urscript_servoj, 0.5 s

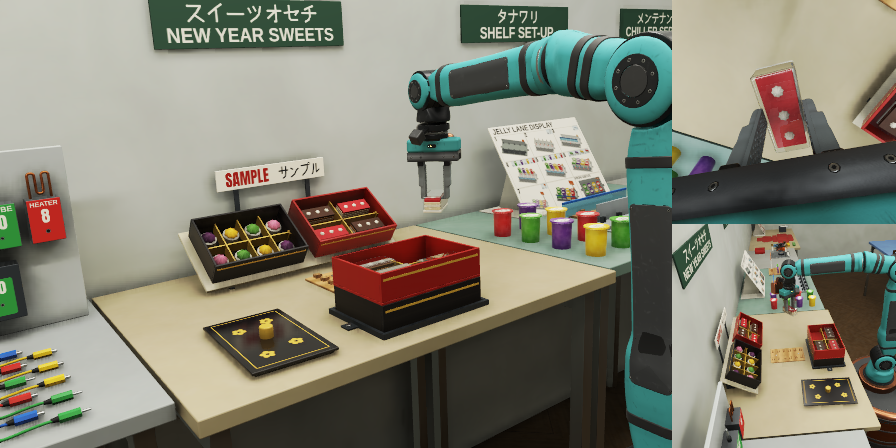R joints -13 -1 96 0 85 45, 635 134 1011, 1 0 -100, 52 86 0, 39. Camera -618 602 1246, 96 -18 -22, -20 -98 -7
servoj([-0.2323, -0.0169, 1.6673, -0.0060, 1.4818, 0.7780])
rq_move(164)

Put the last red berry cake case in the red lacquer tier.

servoj([-0.4627, -0.1830, 1.8349, -0.0026, 1.4876, 1.5042])
rq_move(173)
